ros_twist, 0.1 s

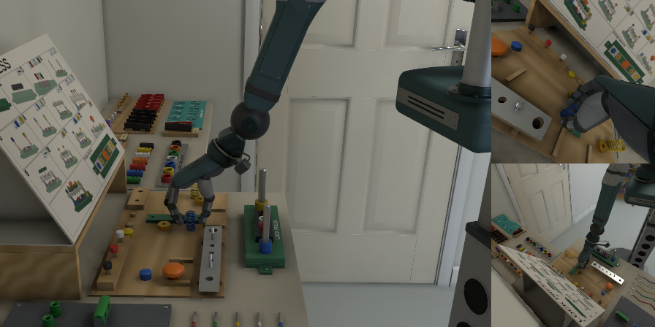R 240 564 28, 0 0 -100, 33 94 0, 28, tips 15 26 125, 24 68 125, 7 69 125. Base. Camera -768 759 558, 89 -27 -37, -28 -96 3

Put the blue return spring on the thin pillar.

twist: {linear: {x: 0.000, y: 0.000, z: 0.000}, angular: {x: 0.00, y: 0.00, z: 0.00}}
gripper: {position: 0.020}
thumb: {thumb_x: 0.001, thumb_y: 0.024, thumb_z: 0.001}
index: {index_x: 0.000, index_y: -0.034, index_z: 0.001}
middle: {middle_x: 0.000, middle_y: -0.034, middle_z: 0.000}
cmd_vel: {linear: {x: 0.000, y: 0.000}, angular: {z: 0.00}}
